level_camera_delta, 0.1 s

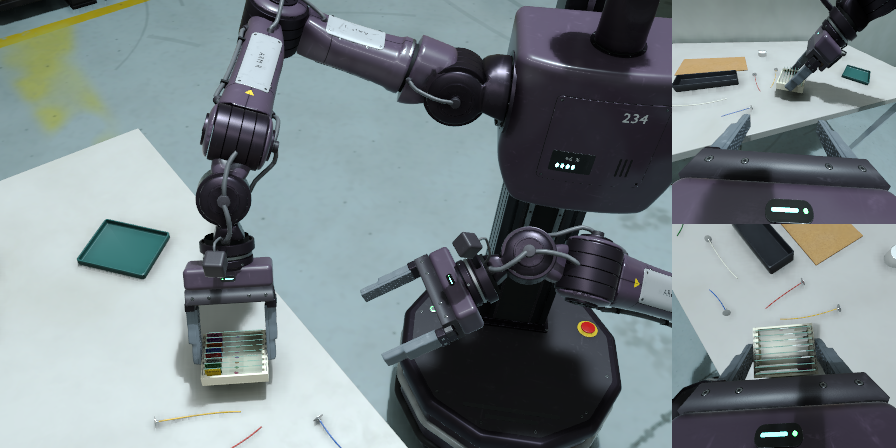R -123 777 526, 5 84 -54, -100 0 -8, 85. L 70 748 552, -89 41 -22, -24 0 97, 95. Camera 826, 1 71 70, 100 -1 0

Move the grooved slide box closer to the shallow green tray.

R525505497500486500495 L500500500
